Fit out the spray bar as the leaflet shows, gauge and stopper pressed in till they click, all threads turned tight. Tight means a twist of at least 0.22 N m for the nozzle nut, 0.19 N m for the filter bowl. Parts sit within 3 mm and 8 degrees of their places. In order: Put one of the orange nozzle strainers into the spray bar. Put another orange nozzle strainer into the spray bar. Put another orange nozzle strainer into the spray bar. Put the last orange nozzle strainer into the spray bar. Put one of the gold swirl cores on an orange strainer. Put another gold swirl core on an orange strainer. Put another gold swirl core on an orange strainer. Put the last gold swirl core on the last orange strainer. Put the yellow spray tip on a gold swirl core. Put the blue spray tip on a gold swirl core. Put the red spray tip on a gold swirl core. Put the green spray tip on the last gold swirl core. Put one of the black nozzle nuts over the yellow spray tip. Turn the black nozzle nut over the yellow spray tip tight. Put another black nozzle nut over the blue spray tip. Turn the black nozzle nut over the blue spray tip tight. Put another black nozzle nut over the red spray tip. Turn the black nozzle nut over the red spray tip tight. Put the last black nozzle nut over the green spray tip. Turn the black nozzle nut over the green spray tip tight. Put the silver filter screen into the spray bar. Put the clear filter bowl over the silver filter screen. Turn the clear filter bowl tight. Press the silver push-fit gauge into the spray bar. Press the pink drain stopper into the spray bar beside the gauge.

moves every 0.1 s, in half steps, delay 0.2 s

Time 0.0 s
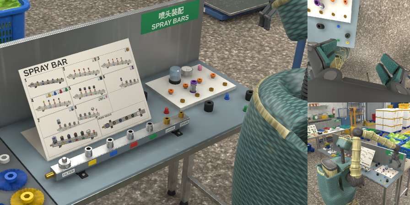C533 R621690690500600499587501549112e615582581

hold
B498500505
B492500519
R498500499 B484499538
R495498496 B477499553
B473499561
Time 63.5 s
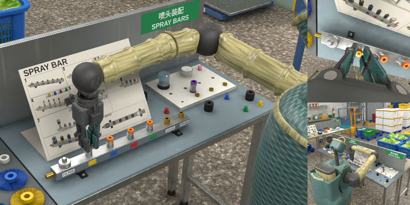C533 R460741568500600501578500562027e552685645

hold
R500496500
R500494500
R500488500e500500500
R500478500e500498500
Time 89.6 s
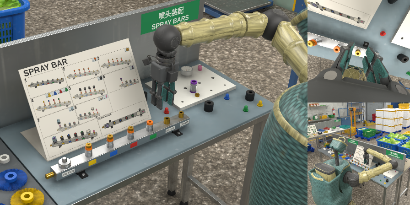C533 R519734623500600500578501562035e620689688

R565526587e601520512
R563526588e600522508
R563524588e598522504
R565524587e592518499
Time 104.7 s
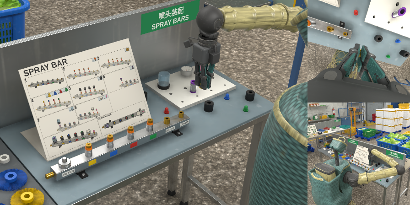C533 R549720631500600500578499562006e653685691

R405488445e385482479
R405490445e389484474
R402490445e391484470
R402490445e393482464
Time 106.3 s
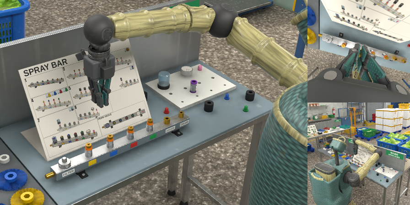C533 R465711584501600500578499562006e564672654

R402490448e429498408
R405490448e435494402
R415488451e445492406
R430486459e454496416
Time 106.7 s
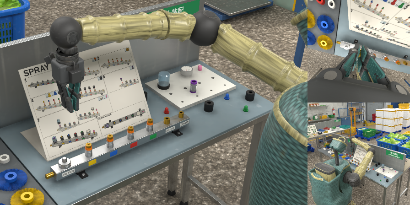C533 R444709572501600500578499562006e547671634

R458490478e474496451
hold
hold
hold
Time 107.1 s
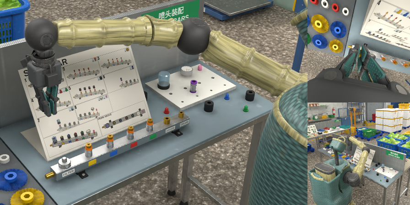C533 R431707564501600500578499562006e537670617

hold
R499500499
R500496497
R498490493
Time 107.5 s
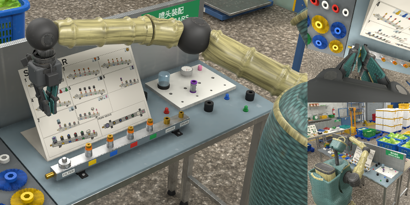C533 R432707565500600500578500562006e538670617

R511488497e507480504
R540488509e530462535
R570494527e548468569
R589506539e558486591
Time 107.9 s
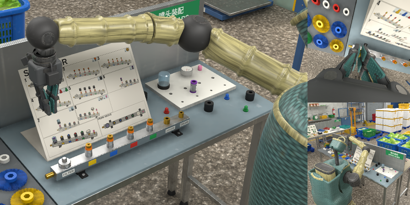C533 R433706564500600500578500562006e538668617

R587534537e555508592
R573564530e544530579
R551586521e528544559
R528596511e511546536
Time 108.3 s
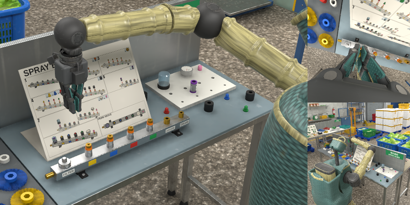C533 R451710571499600501578501562006e550664634

R512588505e501542520
R503566500e496536510
R501540501
R500518500
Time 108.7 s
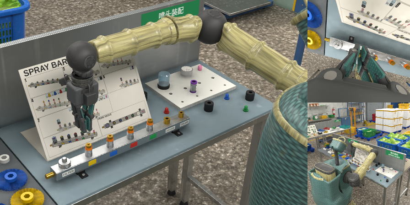C533 R456729573500600500578500562006e553673643

R500506500
hold
hold
hold
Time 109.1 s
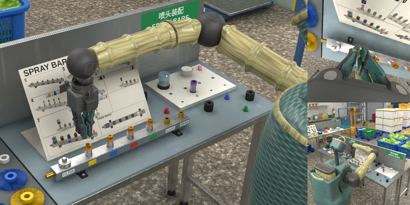C533 R456733573500600500578500562006e553676644

R505502491
R512504484
R517506478
R518506476
R513508482e499504499
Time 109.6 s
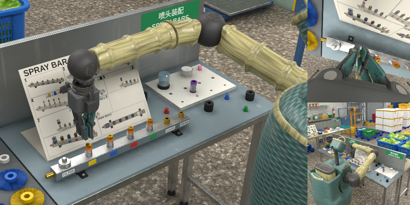C533 R457733572500600500578500562006e553676644

R506506490e497510500
R503508497
R500510500
R500514500
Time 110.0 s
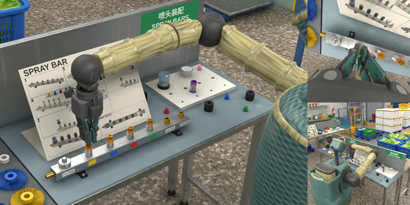C533 R460735568500600500578500562006e553676644

R500512500
R500508500
hold
hold
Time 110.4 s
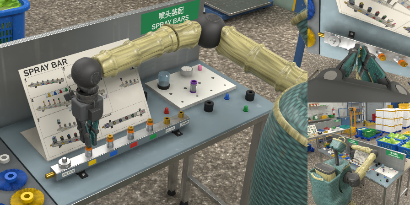C533 R460737568500600500578500562006e553677644

R500498500500500500530
hold
hold
hold
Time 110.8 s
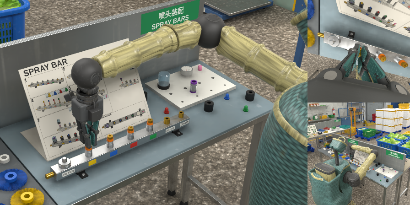C533 R460737568500600500578500562015e553677644

hold
R500496500
R500490500
R501480499
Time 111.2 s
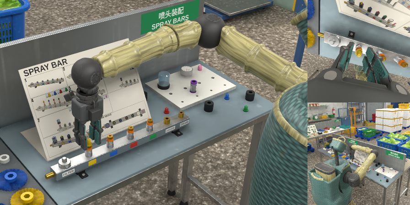C533 R460737568500600500578500562036e553677644

R503472500e501490499
R506458505e507486504
R516448515e516480512
R540452536e539474534
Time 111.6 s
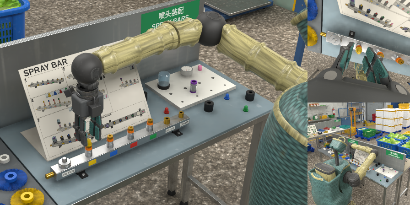C533 R460732568500600500578500562036e553675644

R561468554e559480555
R574488568e571494568
R579504570e574508571
R579514570e578510569
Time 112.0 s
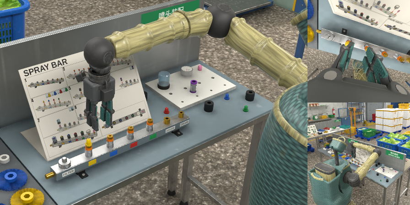C533 R470724577499600500578500562036e561671651

R579518570e580512566
R578518572e582516562
R578520572e587514559
R578520572e588516554
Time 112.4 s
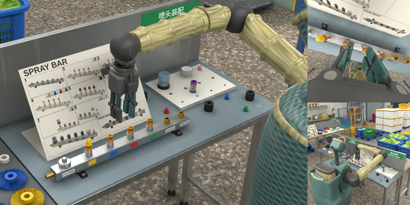C533 R487727592499600500578501562036e578673666

R579518570e591516551
R579520570e592520547
R579520570e596518542
R579520570e596520537
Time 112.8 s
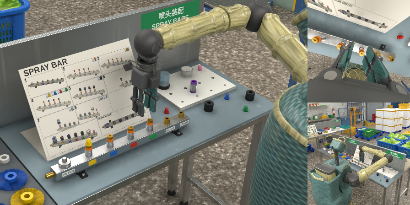C533 R504731607499600500578501562036e598676678

R576518570e597520532
R576518570e601518528
R578518572e606518525
R578518569e603520519
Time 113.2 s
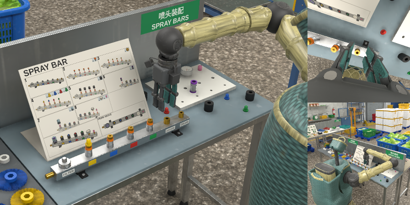C533 R521735622499600500578501562036e619681686

R578518569e604522515
R578518569e602520508
R579518570e606522504
R579518570e603522498
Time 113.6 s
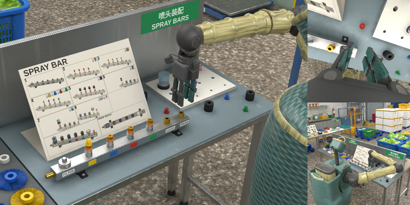C533 R538739637499600500578501562036e643685691

R576518570e606522495
R576518570e603522490
R578518569e604522485
R578518569e595520480
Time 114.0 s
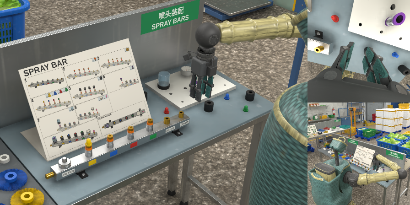C533 R555743653499600500578501562036e666690691

R576518568e592522477
R573516565e584520475
R567514560e574514474
R551512545501500499500e553510480
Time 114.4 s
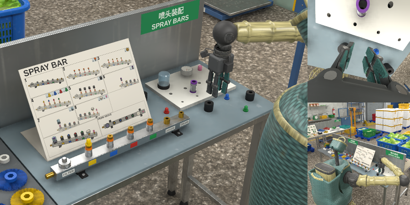C533 R572747668499600500578501562036e688695687

R533506529e536508487
R515502516e515508495
R507502507e508500497
Re501496499
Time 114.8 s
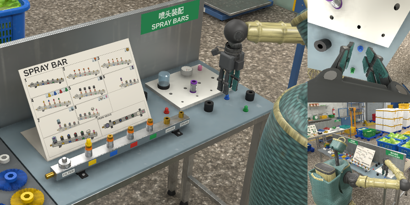C533 R582749677500600500578500562036e701698682

R500498500
hold
hold
R499514499
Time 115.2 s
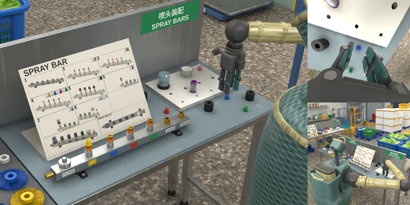C533 R583749677500600500578500562036e702698682

R499526499
R499536499
R499536499
R500526497
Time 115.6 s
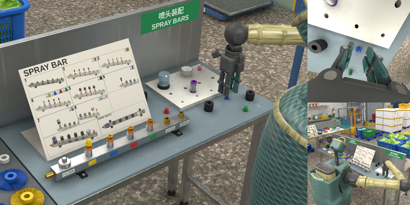C533 R582753677500600500578500562036e702698682

R500512497
hold
R499500499
R499500499500500500470
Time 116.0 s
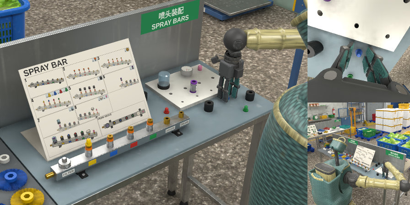C533 R582758677500600500578500562036e702699682

R500500500
R500498500
hold
hold
hold
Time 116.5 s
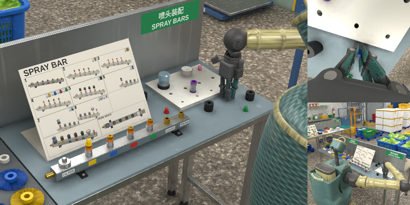C533 R582758677500600500578500562007e702699682

R499498499500500500497
R499494499
R499488499
R493476493
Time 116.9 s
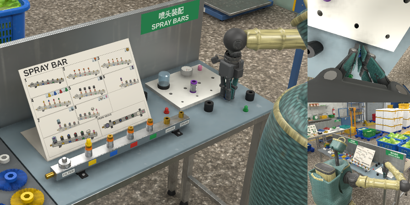C533 R582758677500600500578500562006e702699682

R479464484e478496510
R453458469
R429464456
R415472446
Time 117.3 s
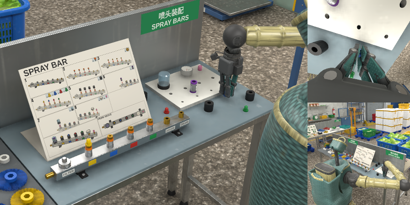C533 R580753676500600500578500562006e700698683

R410478442
R410484442e395484522
R410486442e392486516
R409488440e390484512
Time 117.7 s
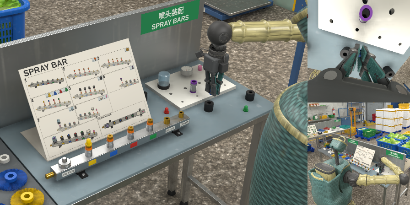C533 R563747665500600500578500562006e681693689

R409486440e387482507
R411488437e391484502
R411488437e391484497
R414486434e395482492
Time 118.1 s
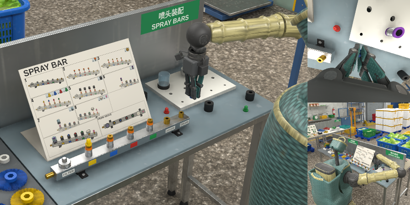C533 R544744653501600500578499562006e657690692

R415486433e396486488
R418486430e396486482
R419488428e397488478
R422486428e401486473
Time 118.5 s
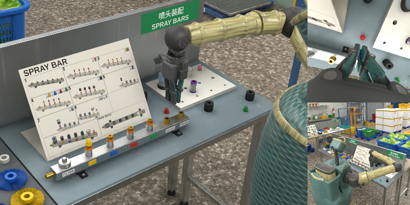C533 R525741639501600500578499562006e633686690

R422486425e402484469
R424486422e403484465
R426488421e404486460
R426488421e410486457
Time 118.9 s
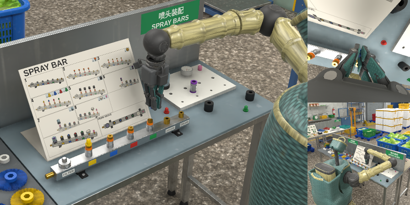C533 R508738624501600500578499562006e611683684

R427488419e409488452
R429486421e412490449
R429486421e415490446
R430486425e419492444
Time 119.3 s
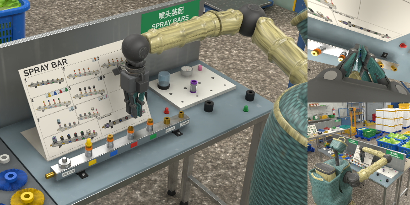C533 R492736607501600500578499562006e590680675

R438488431e432490447
R453492448e451492459
R470494465e464500471
R482496481e484498485
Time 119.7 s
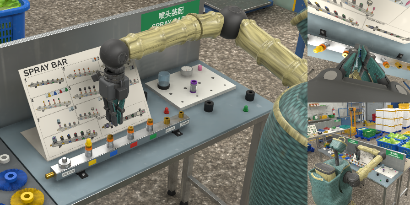C533 R477733591501600500578499562006e572677663

R491500492e493500493
hold
hold
hold
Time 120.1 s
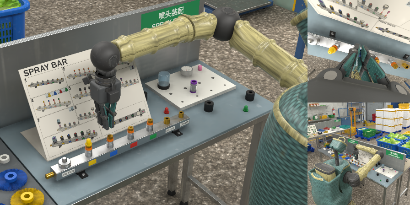C533 R472732586500600500578500562006e567677658

hold
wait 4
R505502494
R512504487
R517506478
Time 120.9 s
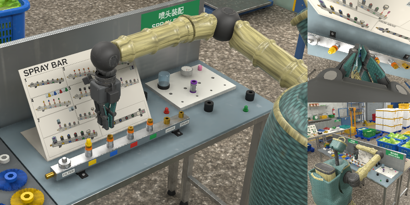C533 R472732586500600500578500562006e567677658

R520506475
R514506481e499508501
R506506490e499510501
R501510499
